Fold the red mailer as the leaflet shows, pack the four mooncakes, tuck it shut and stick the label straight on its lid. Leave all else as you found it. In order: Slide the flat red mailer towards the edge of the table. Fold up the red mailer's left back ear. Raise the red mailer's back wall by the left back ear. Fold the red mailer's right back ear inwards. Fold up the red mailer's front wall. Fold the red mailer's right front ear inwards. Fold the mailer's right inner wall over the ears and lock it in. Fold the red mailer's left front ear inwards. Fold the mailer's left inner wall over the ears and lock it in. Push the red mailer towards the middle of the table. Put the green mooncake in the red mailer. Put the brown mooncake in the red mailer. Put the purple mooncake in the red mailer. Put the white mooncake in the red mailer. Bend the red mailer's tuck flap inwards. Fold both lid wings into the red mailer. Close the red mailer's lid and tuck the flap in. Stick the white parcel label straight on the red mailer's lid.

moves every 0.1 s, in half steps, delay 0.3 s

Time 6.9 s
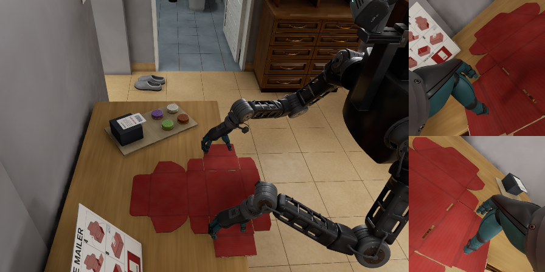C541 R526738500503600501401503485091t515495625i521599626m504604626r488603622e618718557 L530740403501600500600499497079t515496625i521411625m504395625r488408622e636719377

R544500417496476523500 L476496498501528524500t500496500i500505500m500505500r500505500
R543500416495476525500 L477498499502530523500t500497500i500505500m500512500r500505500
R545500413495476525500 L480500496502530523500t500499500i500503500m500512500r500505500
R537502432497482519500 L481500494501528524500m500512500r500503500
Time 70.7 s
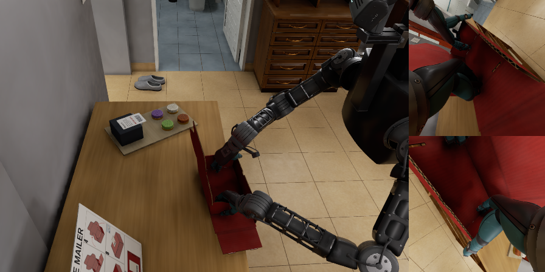C541 R535741485522584550414541469096t515490623i523604625m506606625r489541567e595708543 L528750426457590495522505403000t513455621i520444624m504442625r487440622e629706359

Rt500502500
hold
Rt501502501
Rt501502501r503499497
hold
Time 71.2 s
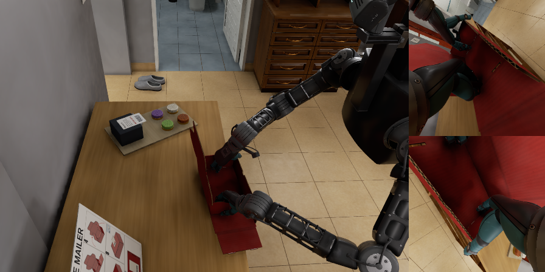C541 R535742485522583550415542469096t515491623i523604625m506606625r489540567e595708543 L528750426457590495522505403000t513455621i520444624m503442625r487440622e629706359

hold
Rt500502500
Rr503498496
hold
Rt500501500
hold
hold
hold
hold
hold
hold
hold
Rr502499497
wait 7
Rr502499498
hold
hold
hold
hold
hold
Rt501501501
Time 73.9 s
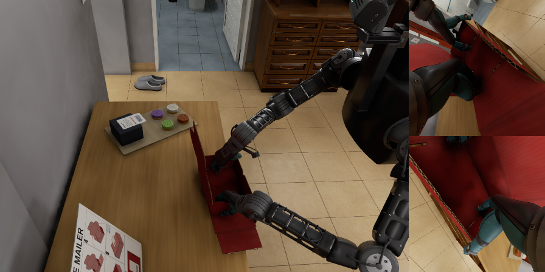C541 R535742485522583551415542468096t516491623i523604625m506606625r490540566e595708543 L528750426457590495522505403000t513455621i520444623m503442625r487440622e629706359

hold
hold
Rt500502500
hold
hold
hold
hold
Rr501499498
hold
hold
hold
hold
Rr502499498
hold
hold
Rr503500498
hold
hold
hold
Rr502499498
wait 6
Rr502498498
Rt499501501
hold
hold
Rt500502500r502499497
hold
hold
Rt500502501
Rt500502501
hold
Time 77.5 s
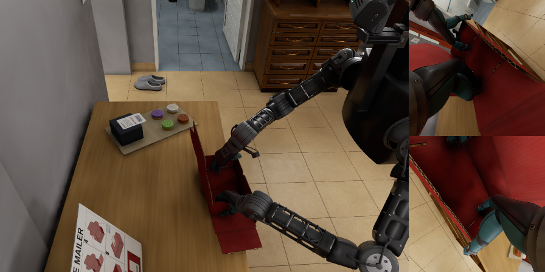C541 R535742485522583551415542468096t515490623i523604625m506606625r490540566e595708543 L528750426457590495522505403000t513455621i520444624m503442625r487440622e629706359

hold
hold
Rt500502500
hold
hold
Rt500502501
hold
hold
Rr501499497
hold
Rt501502500
Rr502499497
Rt500502500
hold
Rr503499497
hold
hold
hold
Rr502499498
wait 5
Rt499501501
hold
hold
Rt500502500
Rt500503500
hold
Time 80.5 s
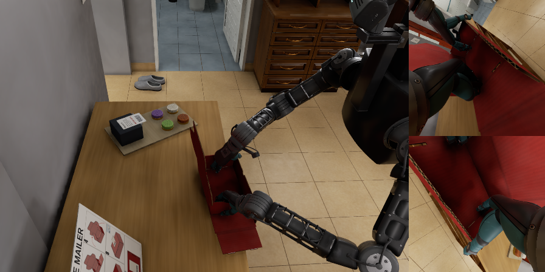C541 R535742485522583551415542468096t515491623i523604625m506606625r490540567e595708543 L528750426457590495522505403000t513455621i520443624m503442625r487440622e629706359

hold
hold
hold
hold
Rr503498498
hold
hold
hold
Rr502499497
Rt501501501
hold
hold
Rr502499497
Rt500502500
hold
hold
Rr502499497
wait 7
Rr501499498
hold
hold
hold
hold
Rr502500498
hold
R501500527497510503500
R495496530496508505500r503499498
R493492530496508505500 L514554480
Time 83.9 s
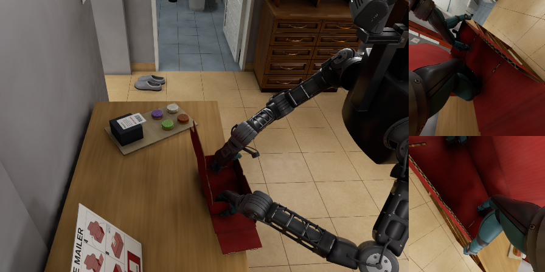C541 R535742485522583551415542469096t516491623i523604625m506606625r490541566e595708543 L528750426457590495522505403000t513455621i520444624m503442625r487440622e629706359

R493488530495512506500
R495486530492516506500 L514554483
R495486530489520509500 L513554485
R497488529487522510500 L513554485
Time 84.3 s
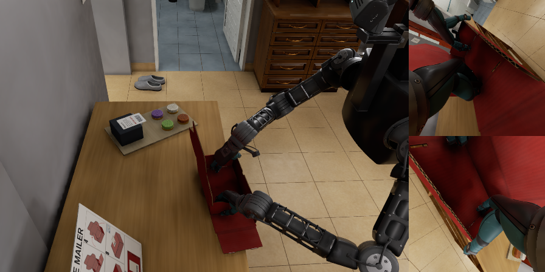C541 R534740485520584550415540466096t516491623i523604625m506606625r490541566e595708544 L529750426457590495522505403000t513455621i520443624m503442625r487440622e629706360

R500492521482524511500t500498500 L513554485
R505500512481524510500t500497500m498499500r502500500 L513554488
R510502501481518510500r499500501 L512552489
R508500496482514509500t500498500m496498500r498501502 L512552489
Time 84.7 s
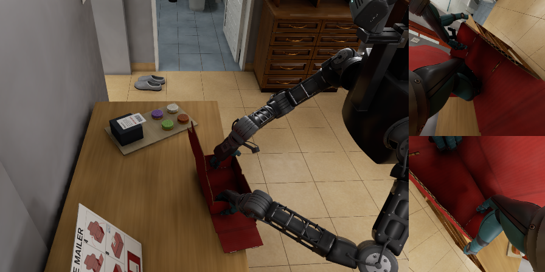C541 R533738487519589541410533471096t516491623i523604625m509607625r492539564e597709546 L528750427457590494522504403000t513456622i520445623m503443625r487442622e629706360

R507500498489508507500m496498500 L513552490
Rm496498500
R504500501r499500501
R506500502500502500500m497498501
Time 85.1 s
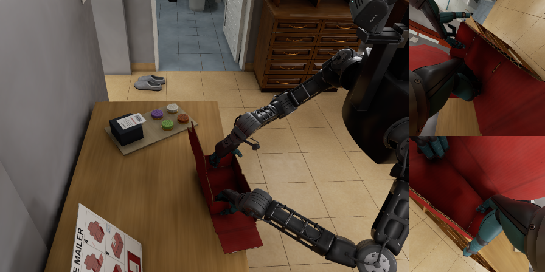C541 R533738486517594529406524476096t515487623i523604625m507607625r491540566e601711549 L528750428457590493523503403000t513457622i520446623m503444624r488443621e628706360

Rr499500501
hold
hold
hold
hold
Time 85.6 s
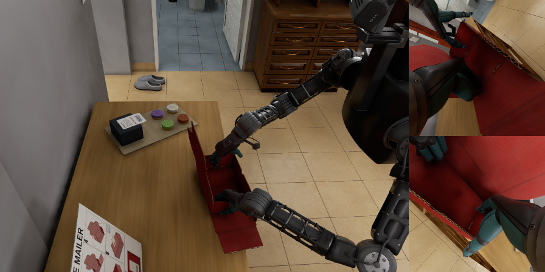C541 R534738486517594529406524476096t515487623i523604625m506606625r490540566e601711549 L528750428457590493523503403000t513457622i520446623m503444624r488443621e628706360

Rm497497500
hold
hold
Rr500500499
hold
hold
hold
hold
hold
hold
Rm497498501
hold
hold
Rr500500501
hold
Rr501500501
hold
Rm497498500
hold
Rr499500499
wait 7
Rm498498499
hold
Rr501500501
hold
hold
Rm498498501
Rr499500499
hold
hold
hold
Rm498499501
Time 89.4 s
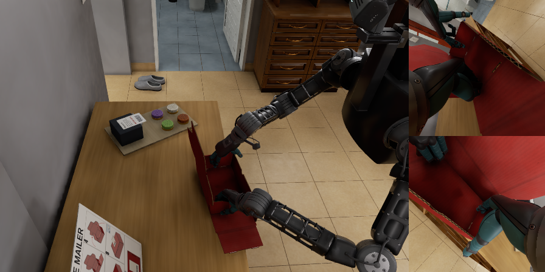C541 R534738486517594529406524476096t515487623i523604625m506606626r490540566e601711549 L528750428457590493523503403000t513457622i520446623m503444624r488443621e628706360

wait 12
Rm498500499
hold
hold
hold
hold
hold
Rr500500501
Rm498499501
hold
Rr501500500
hold
hold
hold
Rr499500500
hold
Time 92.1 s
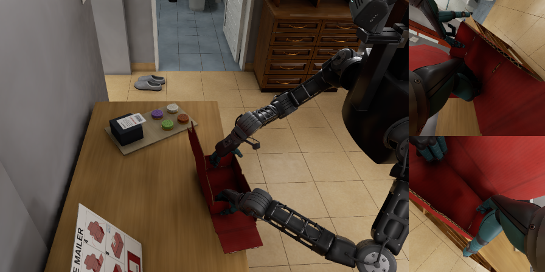C541 R534738486517594529406524476096t515487623i523604625m506606625r490540566e601711549 L528750428457590493523503403000t513457622i520446623m503444624r488443621e628706360

hold
L504502501500500500500
hold
L502504501
Rm499499500
hold
L500500500500500500500
Rr501500499
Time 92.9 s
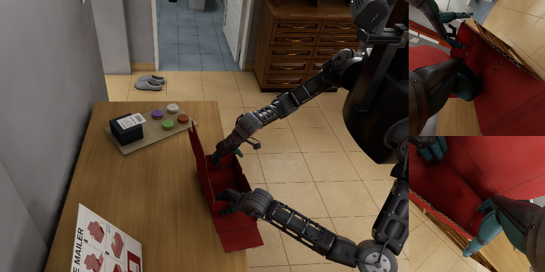C541 R534738486517594529406524476096t515487623i523604625m506607625r490540566e601712549 L529750428457590494523504403000t514457622i521446624m503444625r488442621e628706360

hold
Rm499499500
Lt505474487
R496500502500498500500 L501518496497498497500t502487494i499507497m501505498r500502499
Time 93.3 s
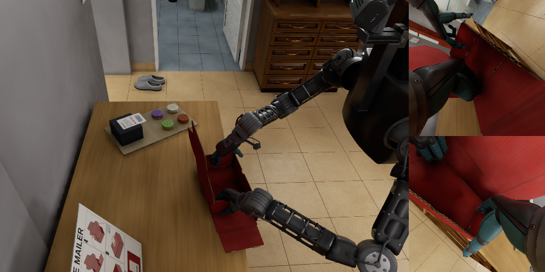C541 R534738486517594529406524476096t515487623i523604625m506607625r490540566e601711549 L529750428457590494522504403000t514457622i521446624m503444625r488442621e628706360

R489498504500496500500r499500500 L505544488495498493500t500501500i500499500m500499500r500499500
R490502505500496500500 L507552485494498492500t500502500i500497500m500497500r500497500
R496512505 L507552485t501504500i501495501m499495500r500495500
R503520503 L508552488t502509501i501492502m500494500r500495500
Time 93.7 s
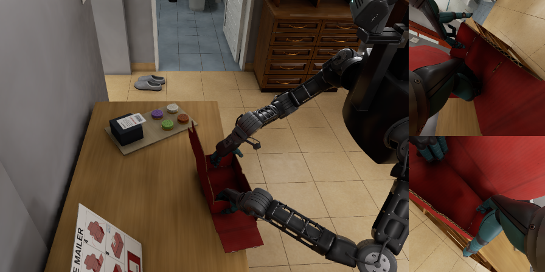C541 R533738486516594529406524475096t515487623i523604625m506605625r491540566e601711549 L529750428458590493523504403000t513458622i520446623m503444624r487442621e628706361

R507522501m499502500r500500501 Lt502512503i501489503
R510528501m498503499 Lt503515505i501487505m501497501
R514534502m498504499r500501502 Lt503512505i501487505m501500501r500504500
R517538501m498504500 Lt503504503i501492504m501502500
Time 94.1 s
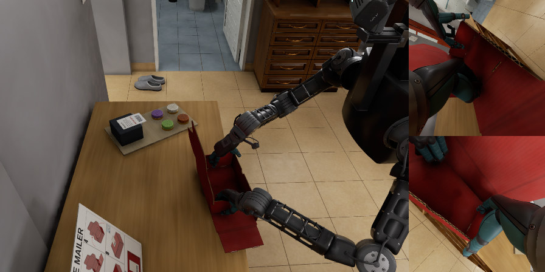C541 R532739487514595529406522474096t515487623i523604625m507603626r490539565e602711550 L529750428459591493523503403003t513459620i520445621m503437625r487437621e628706361

R520544501t500503501m498504500 L509550489t504497500i500497502m500505498
R521550502 Lt503497500m500504498
R524556502 Lt503499500i500496502m500502499
R526558504t502505502 Lt503501501i500495502m500499500
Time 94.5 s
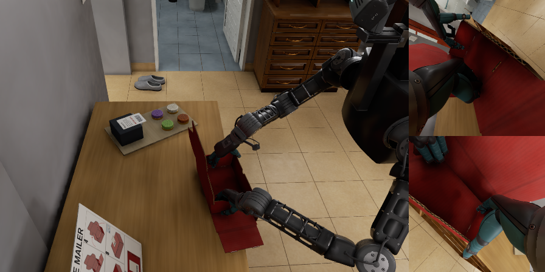C541 R532739486511595529405519474096t514485622i523604625m506606625r491539564e602712550 L529750428459591492523502403002t513458620i520444621m504439625r487440621e628706361

Lt503503502i501494503
R526556504t503507502r498502503
Rt503507502 Lt503500501i500496503
Rt503507502r498503504 Lt503498501i500497503m500501500
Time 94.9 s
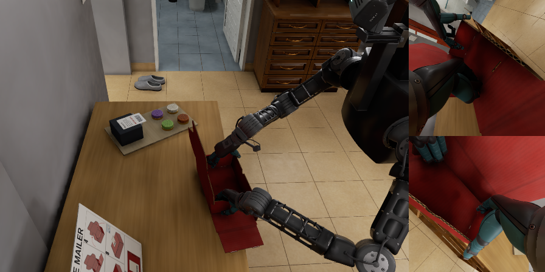C541 R531739486509595530405517474096t513485622i523604625m506606625r491539564e603712550 L529750428459591492523502403001t513458620i520444621m504440624r487440621e628706360

hold
Rr498503504 Lt503498501
R524554502t503504501r498503505 Lt503501501i500495502
Lt503504502i501493503m500498501
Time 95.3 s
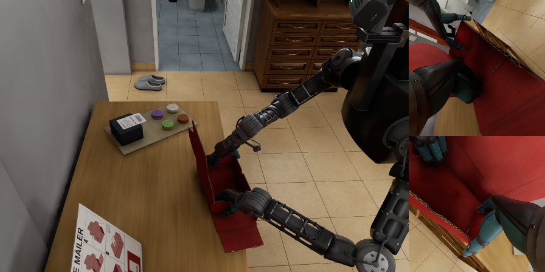C541 R531739486509595530405517474096t515489623i523604625m507607625r491539564e603712550 L529750428459591492523502403001t513459620i520445621m504440624r487441621e628706360

R524552502r498503505 Lt503506503
Rt502502500r498504505 Lt503507503i501492504m500498501
Rr498504505
hold
Rm497500500r498503506 Lt503507503i500491504
Rt499498500
Rt498496500m497499499 Lt503505503i500492504
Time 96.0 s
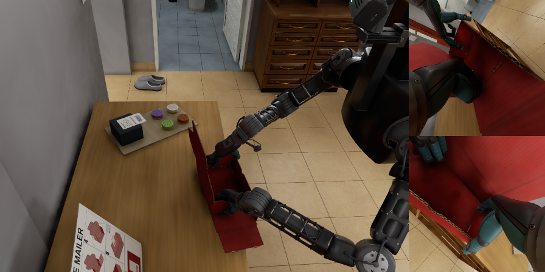C541 R532739486508595529405516475096t517492623i523604625m507608625r490540565e603712550 L529750428459591492524502403002t513459620i520445621m504439625r487441621e628706360

hold
Li501492503
Rm496498500
Rm496498501 Lt503506503
Rt499502501r499504506 L508542491t501503501i500497502
Rm496497501 L505530494t500501500i500501500
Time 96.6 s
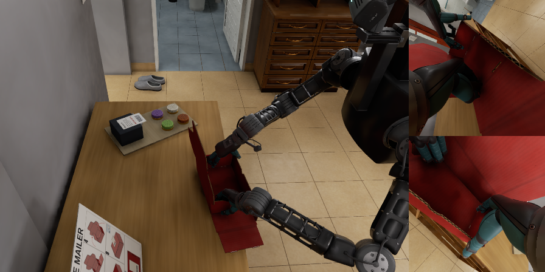C541 R532739486508595529405516475096t515486622i523604625m507608624r490540566e603712551 L529750428459591492524502403002t513458620i520444621m504439625r487441621e628706360

Rm496497501 L503518497
L500504497497500497500
Rt500501500m496496501 L500494497
L501486498
Rm497495501 L504484501
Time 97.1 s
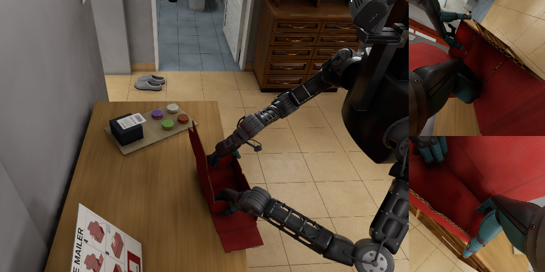C541 R532739486508595529405516475096t515488623i523604625m506608625r490540566e603713551 L528750428460591491524501403003t513459620i520445621m504439625r487441621e626706361

Rt500499500m497494501r498503505
hold
Rm497494501 Lt499498500
Rm497493501
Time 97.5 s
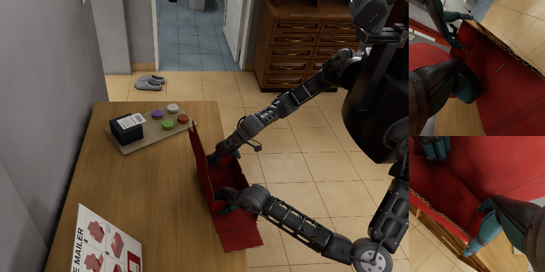C541 R532739486508595529405516474096t515488623i523604625m506608625r490541566e603713551 L528748429460591490524500403004t513461621i520444622m504439625r487441621e626705361

Rt501501500 Li499501500
Rr499502504 Lt500498499
Rt501502501m496493502
Lt500498499
Rt501504502 L508504496
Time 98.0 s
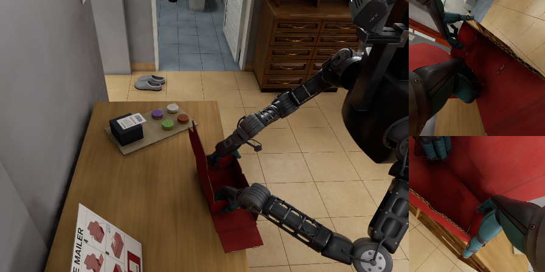C541 R532739486508595529405516474096t515486622i523604625m507608625r490540567e603712551 L528748429460591490524500403004t512460621i520444622m504439625r487441621e626705361

Rt501504502 L511506496t500497499
Li501501499
hold
Rm497494500 L508504496i501502499
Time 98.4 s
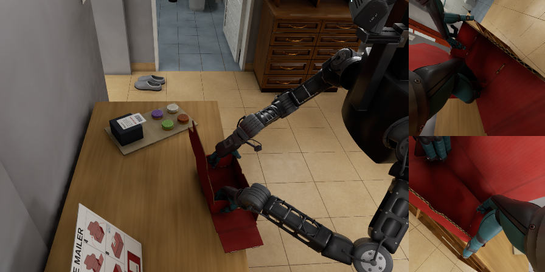C541 R532739486508595529405516474096t515487623i523604625m506606626r490540566e603712551 L528748429460591491524500403003t512460621i519444622m504439625r487441621e626705361

Rt501505502
Lt503509504i501490504m500504501r500505500
Rt501505501r498503503
Rm497496501 Lt503508503i500491503m500505500r500505500
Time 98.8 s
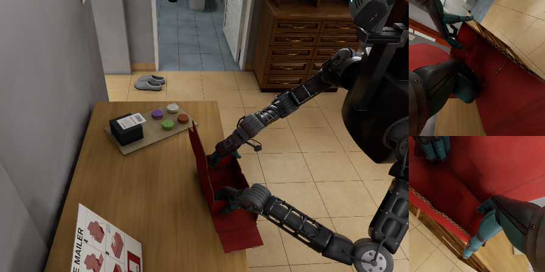C541 R532739486508595529405516474096t515487622i523604625m506605625r490540566e603712551 L528748428460591490524500403003t512459621i521444621m504439625r487441621e626705361

Lm500506500r500505500
Lm500506499
Rt499497500m496497501 Lt500496499i500502499m500501499r500499500
Lt502481494i500510497m500503497
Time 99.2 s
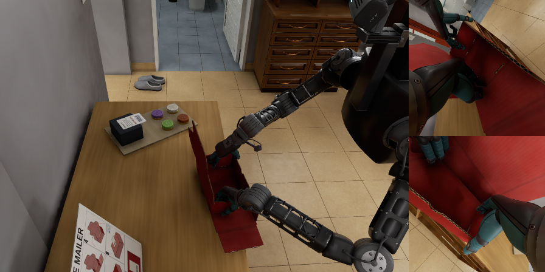C541 R532739486508595529405516474096t516492624i523604625m507605625r490541566e603712551 L528748429460591491524500403014t515468624i521434625m504444626r487446622e626706361

Rt499497499m496498500 Lt504469487i499517494m501506496
Rr498502505 Lt504468484i499517494m501509495r501502499
Rt500499500m496499500 Lt503475487m501513493r501508497
Rr499502505 Lt503476488m500514493r501509496
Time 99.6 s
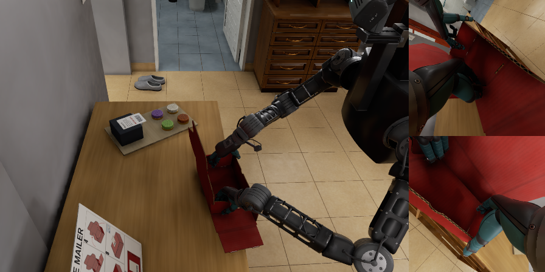C541 R532739486508595529405516474096t515488623i523604625m507605626r490541566e603712551 L528748429460591491523500403000t516459622i521444622m504445625r487444622e626706361

Li500510496m500515493r501509496
Rm495499500 Lt503475488i500511496
Rm495500500 L509508492499498502500t503474487m504515493
L511512491498498506500
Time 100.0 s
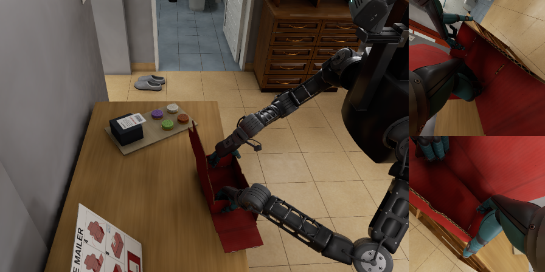C541 R532739486508595529405516474096t515487623i523604625m507605625r490540566e603712550 L529748429460591491523500403000t515458622i520445622m501446625r487446622e626706361

L512516492498498506500
Rt500501500r498503504 L514520493498498506500
Rm495501500 L515524492498498506500m504515492
L515526492498498506500
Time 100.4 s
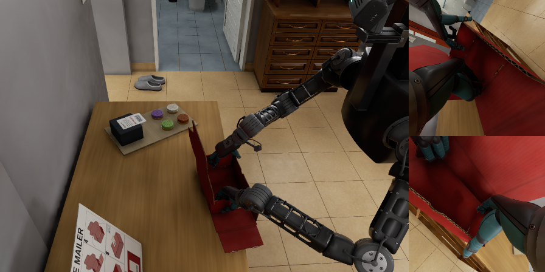C541 R532739486508595529405516474096t515487623i523604625m506605625r490540566e603712550 L529748429456589490523501403000t515458622i520446622m501446625r487446622e627706360

Rt502501501 L515528492497498503500
Rt501502501m495501500 L518530491497498500500
Rt503502501r499502503 Lt504471485m501511495r501504498
Rt500501500 L516528493497500497500
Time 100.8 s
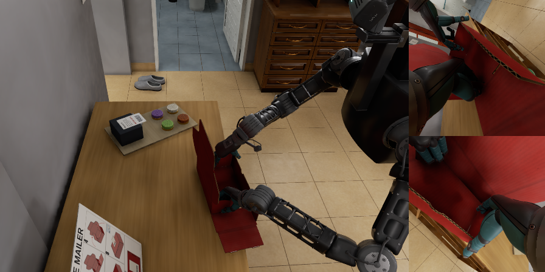C541 R532739486508595529405516474096t515487623i523604625m506605625r490540567e603712550 L529749430452587490523501403000t515458622i520446622m504447625r487446621e630707360

Rm495502500
Rt499501500
Rt499500500r498503503
Rt499499500m496503500
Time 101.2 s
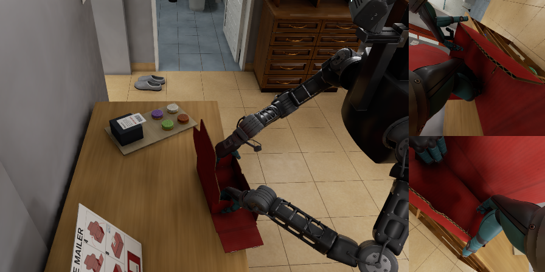C541 R532739486508595529405516474096t516488623i523604625m506605626r490540566e603712551 L529750429450586489523501403000t515458622i520446622m504446625r488446621e630707360

hold
Rm496503499
hold
R523540501i500490500m499493499r499501502
R524514497i500488501m500489500r500500501
R525484489i500488500m500487500
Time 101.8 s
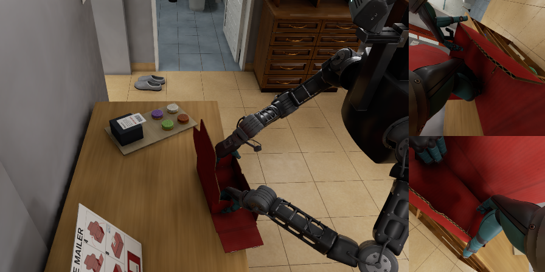C541 R532739486509595529405517474096t515487623i523604625m506606625r490541566e603712550 L529750429450586489523501403000t515458622i520446622m504446625r488446621e630707360

R520456486498496487500i501490499m500487500r500499499
R503442484491490495500i500496500m500490500
R487460484484482497500i500496500m500495500
R480480483477476499500t500505501i500497500m500499500
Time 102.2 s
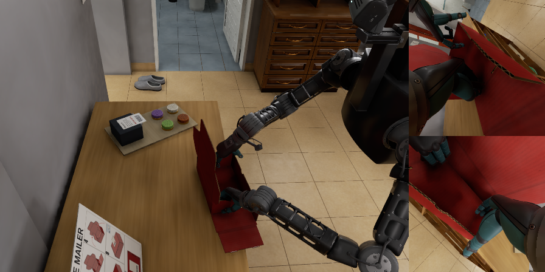C541 R535735484514595529406522473088t515488623i523589625m506592625r490541567e601712548 L529750429450586489523501403000t515458622i520446622m504445626r488445622e630707360

R476494485474472499500t500520504i500489499m500493499r500500498
R475498486473472501500t500507501i500499500m500498500r501500500
R473498485473472501500t500511499i500503500r500500501
R473500485475472502500t500505499r500500501
